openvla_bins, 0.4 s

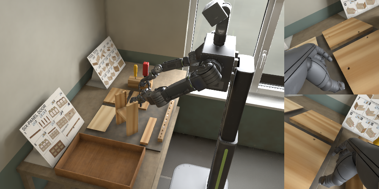R 12 -40 2219, -11 95 29, -96 -17 21, 38, tips 12 5 104, 13 74 105, 5 37 62, -9 34 56, -18 33 51. L -45 76 2039, 8 57 82, 96 17 -21, 37, tips 13 -5 104, 13 -73 105, 5 -36 63, -9 -34 56, -18 -33 50. Base. Camera 2134, 2 -81 -58

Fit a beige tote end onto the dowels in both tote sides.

128 128 128 128 128 128 119 128 128 128 128 128 128 128 128 128 128 128 128 128 128 128 128 131 130 128 128 128 118 128 128 128 128 128 128 128 128 128 128 128 128 128 128 128 128 128 128
